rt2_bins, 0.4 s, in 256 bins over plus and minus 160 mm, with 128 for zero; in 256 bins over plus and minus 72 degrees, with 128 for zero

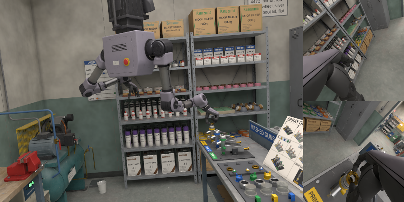R 506 -294 145, -3 1 -100, 85 -52 -3, 16, tips 14 25 108, 23 67 109, 5 45 62, -12 43 55, -28 40 51. L 401 362 363, 0 0 -100, -100 0 0, 96, tips 15 12 123, 26 -105 124, 5 -106 125, -16 -106 122, -40 -102 103. Base. Camera -1149 -1055 583, 78 62 -13, 61 -79 -8

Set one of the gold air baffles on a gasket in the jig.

0 128 127 121 128 128 128 254 129 128 128 128 128 128 128 128 128 128 128 128 128 129 128 128 128 128 128 128 128 0 128 128 128 128 128 128 128 128 128 128 128 128 128 128 128 128 128 128
